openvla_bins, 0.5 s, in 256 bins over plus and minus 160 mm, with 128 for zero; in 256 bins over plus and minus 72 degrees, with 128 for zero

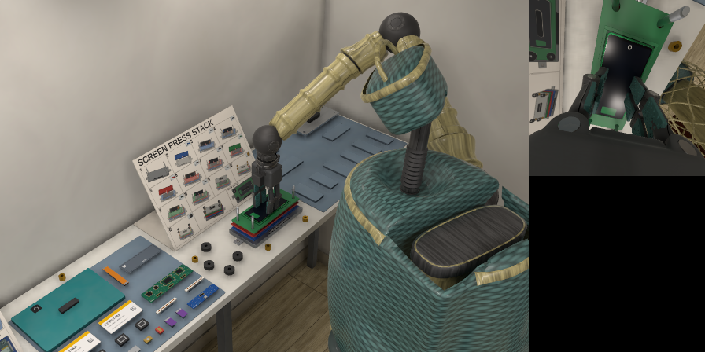R 6 82 1962, -1 81 59, 76 39 -52, 40. Base. Camera 1306, 1 -81 -59

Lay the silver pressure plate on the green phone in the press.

135 74 116 128 129 128 223 128 128 128
